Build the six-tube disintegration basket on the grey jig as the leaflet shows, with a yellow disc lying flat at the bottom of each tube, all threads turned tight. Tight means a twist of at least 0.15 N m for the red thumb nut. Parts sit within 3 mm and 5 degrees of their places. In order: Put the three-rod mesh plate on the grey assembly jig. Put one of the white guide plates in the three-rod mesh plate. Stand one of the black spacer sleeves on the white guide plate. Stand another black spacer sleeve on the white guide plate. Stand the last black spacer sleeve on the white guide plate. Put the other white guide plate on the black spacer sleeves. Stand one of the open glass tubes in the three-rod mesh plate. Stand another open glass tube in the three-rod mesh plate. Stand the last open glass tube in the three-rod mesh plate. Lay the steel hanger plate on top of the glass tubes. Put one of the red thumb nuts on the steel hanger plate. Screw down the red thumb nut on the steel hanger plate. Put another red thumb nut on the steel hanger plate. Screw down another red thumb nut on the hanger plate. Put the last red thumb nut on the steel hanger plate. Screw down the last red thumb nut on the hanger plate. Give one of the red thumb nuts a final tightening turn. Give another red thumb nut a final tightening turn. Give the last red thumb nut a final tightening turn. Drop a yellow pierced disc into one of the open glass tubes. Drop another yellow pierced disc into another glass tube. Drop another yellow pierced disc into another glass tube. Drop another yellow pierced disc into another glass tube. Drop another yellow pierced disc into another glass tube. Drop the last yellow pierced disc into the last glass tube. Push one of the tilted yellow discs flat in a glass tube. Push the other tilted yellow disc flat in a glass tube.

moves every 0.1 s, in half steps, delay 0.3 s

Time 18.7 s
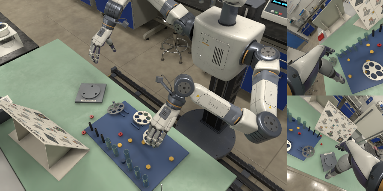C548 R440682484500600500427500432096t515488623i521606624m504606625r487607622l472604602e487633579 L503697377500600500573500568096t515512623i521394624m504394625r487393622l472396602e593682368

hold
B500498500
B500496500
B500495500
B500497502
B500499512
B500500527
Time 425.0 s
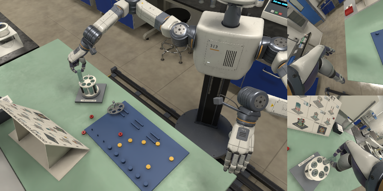C548 R400708487492600500405492469009t516529624i515563625m507545563r490542556l478541551e475654563 L564697350500600500537500593096t515512623i521394624m504394625r487393622l472396602e648683380

hold
R500500500
R500494500
R500490500
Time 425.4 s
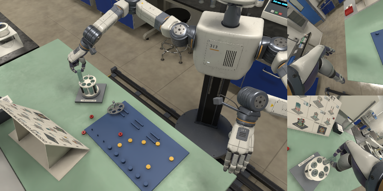C548 R399708487492600500405493469009t516529624i515563625m507545563r490542556l478541551e475654563 L564697350500600500537500593096t515512623i521394624m504394625r487393622l472396602e648683380

Rt500512496r500501499
R500496500
hold
hold
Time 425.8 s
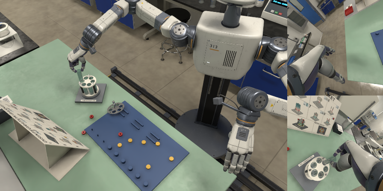C548 R399706487492600500405493469009t515530624i515564625m507545563r490542556l478541551e475654563 L564697350500600500537500593096t515512623i521394624m504394625r487393622l472396602e648683380

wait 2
R498502500
R498504500
R500508500
R500510500
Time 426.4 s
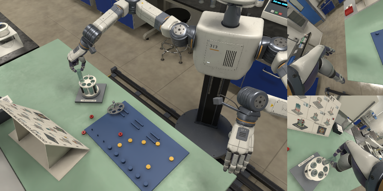C548 R399706487492600500405493469009t515530624i515564625m507545563r490543556l478541551e475654563 L564697350500600500537500593096t515512623i521394624m504394625r487393622l472396602e648683380

R500510500
R500510500
R500498500
R500498500
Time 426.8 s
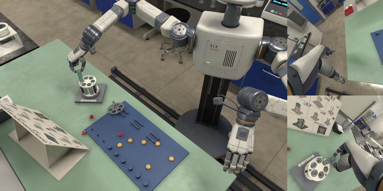C548 R399708487492600500405493469009t515530623i515564625m507545563r490543556l478541551e475654563 L564697350500600500537500593096t515512623i521394624m504394625r487393622l472396602e648683380

hold
hold
hold
hold
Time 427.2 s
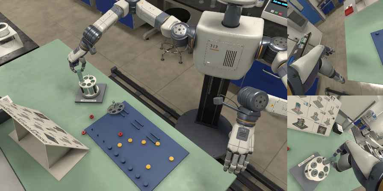C548 R399708487492600500405493469009t515530623i515564625m507545563r490543556l478541551e475654563 L564697350500600500537500593096t515512623i521394624m504394625r487393622l472396602e648683380

hold
R500494500
R500488500
hold
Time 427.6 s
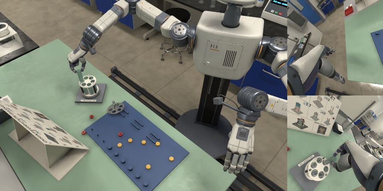C548 R399708487492600500405493469009t515530623i515564625m507545563r490543556l478541551e475654563 L564697350500600500537500593096t515512623i521394624m504394625r487393622l472396602e648683380

hold
hold
hold
hold
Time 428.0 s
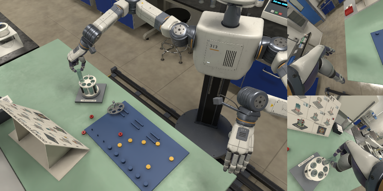C548 R399706487492600500405493469009t515530623i515564625m507545563r490543556l478541551e475654563 L564697350500600500537500593096t515512623i521394624m504394625r487393622l472396602e648683380

R498500498t502512497
R498504498
R498508498
R500510500
R500510500
R500510500
R500500500
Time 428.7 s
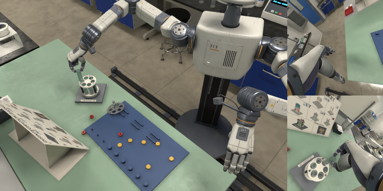C548 R399707487492600500405493469009t515530624i515564625m507545563r490543556l478541551e474654562 L564697350500600500537500593096t515512623i521394624m504394625r487393622l472396602e648683380

hold
hold
R500500500
hold
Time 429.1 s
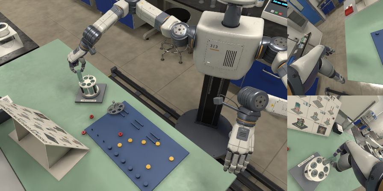C548 R399708487492600500405492469009t515530624i515564625m507545563r490543556l478541551e474654562 L564697350500600500537500593096t515512623i521394624m504394625r487393622l472396602e648683380

hold
R500494500
R500490500
R500490500
hold
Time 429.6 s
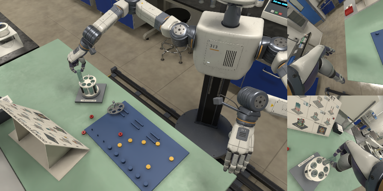C548 R399708487492600500405493469009t515530624i515564625m507545563r490543556l478541551e474654562 L564697350500600500537500593096t515512623i521394624m504394625r487393622l472396602e648683380

hold
hold
hold
R502500502
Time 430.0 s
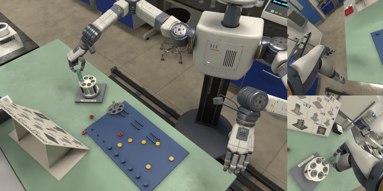C548 R399706487492600500405493469009t515530624i515564625m507545563r490543556l478541551e475654562 L564697350500600500537500593096t515512623i521394624m504394625r487393622l472396602e648683380

R504502504
R504504502
R502506502
R500508500
R498508500
R498508500
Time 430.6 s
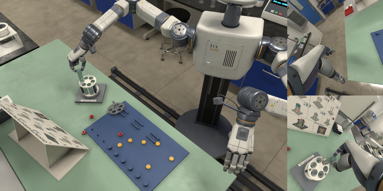C548 R400707487492600500405493469009t515530624i515564625m507545563r490543556l478541551e475654563 L564697350500600500537500593096t515512623i521394624m504394625r487393622l472396602e648683380

R500508500
R500500500
R500498500
hold
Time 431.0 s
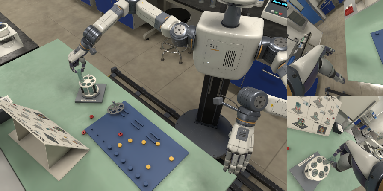C548 R399708487492600500405493469009t515530624i515564625m507545563r490543556l478541551e475654563 L564697350500600500537500593096t515512623i521394624m504394625r487393622l472396602e648683380

hold
hold
hold
hold
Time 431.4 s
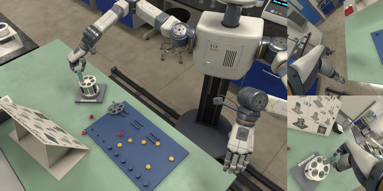C548 R399708487492600500405493469009t515530624i515564625m507545563r490543556l478541551e475654563 L564697350500600500537500593096t515512623i521394624m504394625r487393622l472396602e648683380

R500494500
R500488500
hold
hold
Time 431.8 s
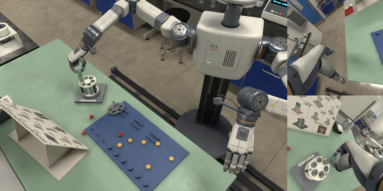C548 R400708487492600500405493469009t515530624i515564625m507545563r490543556l478541551e475654563 L564697350500600500537500593096t515512623i521394624m504394625r487393622l472396602e648683380

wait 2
R500500498
R500500496
R498504496
R498508498
R500510500
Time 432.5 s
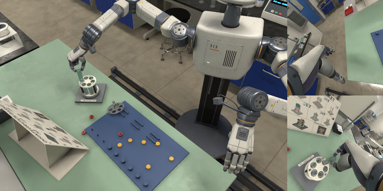C548 R400706487492600500405493469009t515530624i515564625m507545563r490543556l478541551e475654563 L564697350500600500537500593096t515512623i521394624m504394625r487393622l472396602e648683380

R502510500
R500510500
R500500500
hold
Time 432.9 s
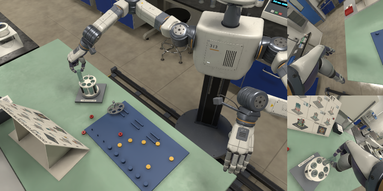C548 R399707487492600500405493469009t515530624i515564625m507545563r490543556l478541551e475654562 L564697350500600500537500593096t515512623i521394624m504394625r487393622l472396602e648683380

hold
hold
hold
R500500500
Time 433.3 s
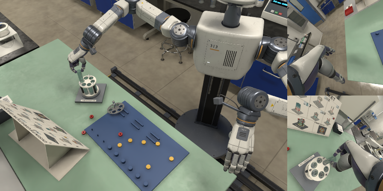C548 R399708487492600500405493469009t515530624i515564625m507545563r490543556l478541551e475654562 L564697350500600500537500593096t515512623i521394624m504394625r487393622l472396602e648683380

hold
R500494500
R500490500
R500490500
hold
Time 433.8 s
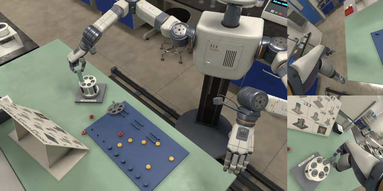C548 R399708487492600500405493469009t515530624i515564625m507545563r490543556l478541551e475654562 L564697350500600500537500593096t515512623i521394624m504394625r487393622l472396602e648683380

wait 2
R500500502
R498500504502500498500
R498502504
R498504502
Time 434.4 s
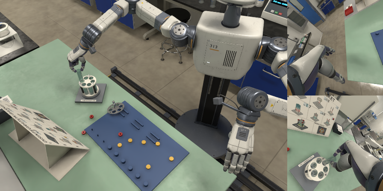C548 R399706487492600500405493469009t515530624i515564625m507545563r490543556l478541551e475654562 L564697350500600500537500593096t515512623i521394624m504394625r487393622l472396602e648683380

R500506500
R500508500
R502508500
R500508500
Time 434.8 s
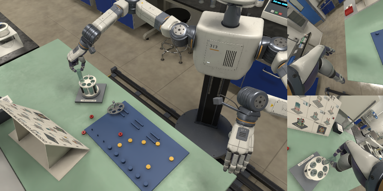C548 R399707487493600500405494469009t515530624i515564625m507545563r490543556l478541551e475654562 L564697350500600500537500593096t515512623i521394624m504394625r487393622l472396602e648683380

R500508500
R500500500
hold
hold
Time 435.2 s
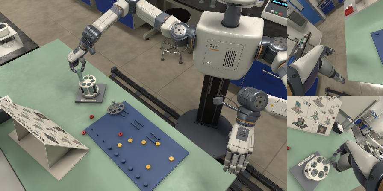C548 R399708487493600500405494469009t515530624i515564625m507545563r490543556l478541551e475654562 L564697350500600500537500593096t515512623i521394624m504394625r487393622l472396602e648683380

hold
hold
hold
R500494500
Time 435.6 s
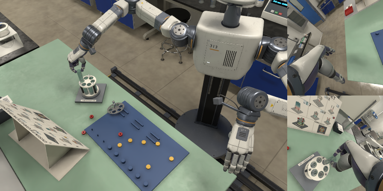C548 R399708487493600500405494469009t515530624i515564625m507545563r490543556l478541551e474654562 L564697350500600500537500593096t515512623i521394624m504394625r487393622l472396602e648683380

R500490500
R500490500
hold
hold
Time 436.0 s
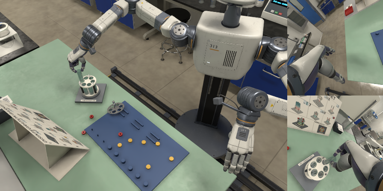C548 R399707487493600500405494469009t515530624i515564625m507545563r490543556l478541551e475654562 L564697350500600500537500593096t515512623i521394624m504394625r487393622l472396602e648683380

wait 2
R500500498498500502500
R502500498
R502504498
R502508500
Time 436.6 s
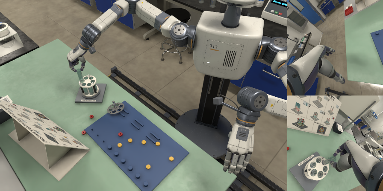C548 R399706487493600500405493469009t515530624i515564625m507545563r490543556l478541551e475654562 L564697350500600500537500593096t515512623i521394624m504394625r487393622l472396602e648683380

R500510500
R500512500t500512497
R500510500
R500500500
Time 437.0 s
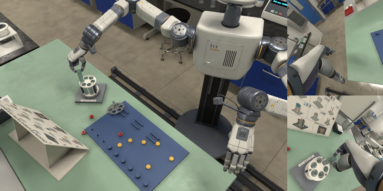C548 R400707487492600500405493469009t515530624i515564625m507545563r490543556l478541551e475654563 L564697350500600500537500593096t515512623i521394624m504394625r487393622l472396602e648683380

hold
hold
hold
hold
